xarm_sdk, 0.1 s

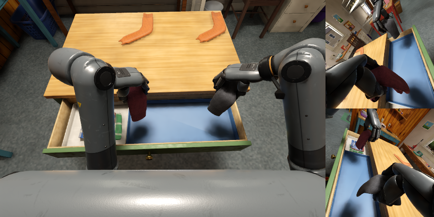R 403 -212 230, -6 5 -100, 56 83 1, 24, tips 17 24 123, 25 60 125, 6 69 125, -14 59 121. L 392 92 234, 6 4 -100, -57 82 0, 36, tips 17 -20 123, 26 -71 124, 6 -72 124, -14 -67 121. Base. Head 0 62. Camera 115 0 662, 47 0 -88, 0 -100 0
right.set_servo_cartesian([402.6, -211.6, 229.7, 179.6, -4.3, 145.9])
right.set_gripper_position(214)
right.move_thumb(17.1, 24.2, 123.2)
right.move_index(24.7, 60.3, 124.6)
right.move_middle(5.6, 69.4, 124.5)
right.move_ring(-13.7, 59.2, 120.7)
left.set_servo_cartesian([391.9, 92.2, 233.6, -179.8, 4.1, -145.3])
left.set_gripper_position(315)
left.move_thumb(16.8, -19.8, 123.0)
left.move_index(25.8, -71.4, 124.5)
left.move_middle(5.6, -72.3, 124.0)
left.move_ring(-14.3, -66.8, 121.2)
base.move(0.0, 0.0, 0.0)
head.move(-0.1, 61.9)

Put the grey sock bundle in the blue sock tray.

right.set_servo_cartesian([404.3, -211.8, 229.6, 179.4, -3.5, 147.6])
right.set_gripper_position(204)
right.move_thumb(17.2, 25.0, 123.0)
right.move_index(24.8, 60.0, 124.2)
right.move_middle(5.6, 69.2, 124.5)
right.move_ring(-13.8, 59.2, 120.8)
left.set_servo_cartesian([393.6, 89.6, 233.5, -179.7, 4.3, -147.0])
left.set_gripper_position(312)
left.move_thumb(16.9, -19.9, 123.0)
left.move_index(26.3, -71.5, 124.5)
left.move_middle(5.6, -73.1, 124.1)
left.move_ring(-14.7, -67.1, 121.2)
base.move(-0.2, 0.0, 0.0)
